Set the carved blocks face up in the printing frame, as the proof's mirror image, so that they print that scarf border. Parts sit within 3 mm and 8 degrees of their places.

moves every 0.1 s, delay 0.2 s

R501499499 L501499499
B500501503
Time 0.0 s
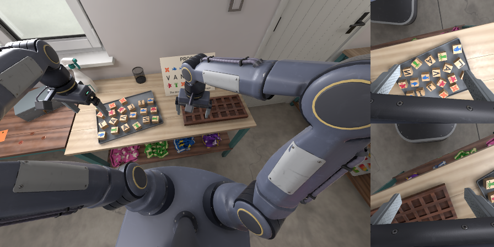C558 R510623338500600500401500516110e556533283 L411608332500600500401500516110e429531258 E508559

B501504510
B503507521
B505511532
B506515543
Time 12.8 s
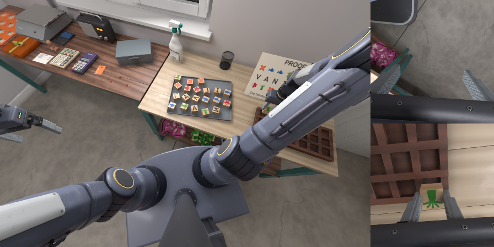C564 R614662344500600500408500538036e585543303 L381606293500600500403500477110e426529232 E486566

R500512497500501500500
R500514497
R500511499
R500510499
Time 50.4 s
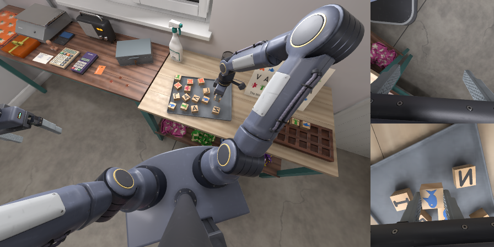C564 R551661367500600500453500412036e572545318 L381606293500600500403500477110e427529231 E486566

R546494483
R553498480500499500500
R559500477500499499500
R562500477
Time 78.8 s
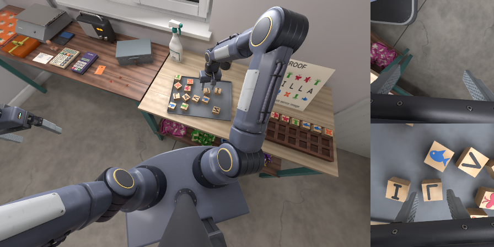C564 R536666384500600500400500491049e555552333 L381606293500600500403500477110e427529231 E486566

R501509500500500501482
R500502499
hold
R500500499
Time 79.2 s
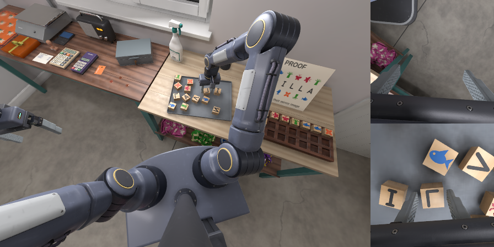C564 R536672384500600500400500491049e555555335 L381606293500600500403500477110e427529231 E486566

hold
hold
R500498499
R500489499500500500493
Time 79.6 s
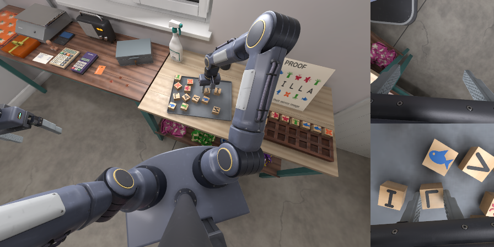C564 R536672384499600500400499491036e555555336 L381606293500600500403500477110e427529231 E486566

R501479499
R502472499
R504471497
R512477492500502500500
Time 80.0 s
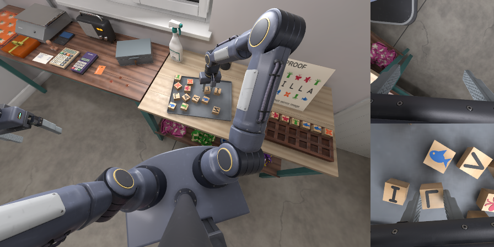C564 R536667384500600500400499491036e555553334 L381606293500600500403500477110e427529231 E486566

R522484485500504500500
R534492477500506500500
R542497472500507500500
R548499469500508500500
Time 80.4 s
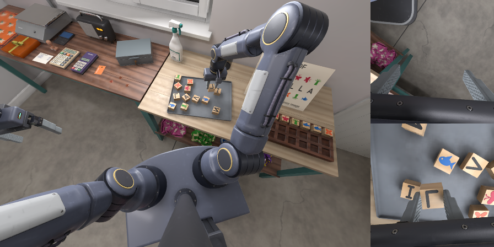C564 R542659380499600500400499495036e559547327 L381606293500600500403500477110e427529231 E486566

R551500467500508499500
R552499466500508499500
R552499465499508500500
R552499465499508500500
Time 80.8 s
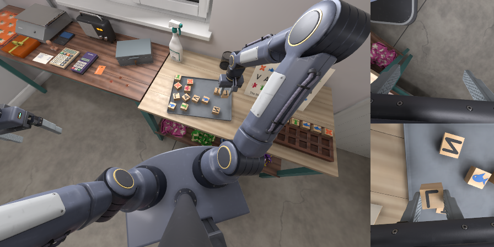C564 R564659365500600500400500507036e569541314 L381606293500600500403500477110e426529231 E486566

R553500466500508500500
R552500466500508500500
R552500465500508500500
R551499466500508499500
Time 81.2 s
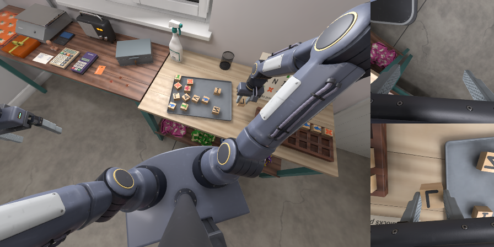C564 R585659351499600500402499519036e576538304 L381606293500600500403500477110e426529232 E486566

R552499466500508499500
R551499466500508500500
R551500467500508500500
R545502470500507500500
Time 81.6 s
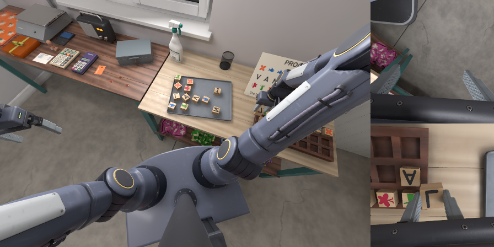C564 R603659339500600500404500528036e579537299 L381606293500600500403500477110e426529232 E486566

R534505477500506499500
R524507484500504499500
R514508491500502500500
R506506496500501500500
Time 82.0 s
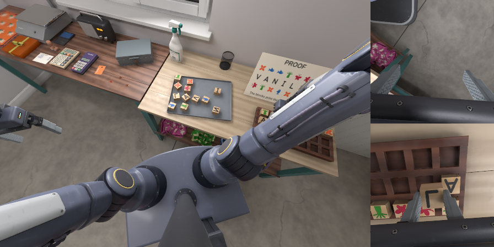C564 R619660328500600500407500537036e583539296 L381606293500600500403500477110e426529232 E486566

hold
hold
hold
hold
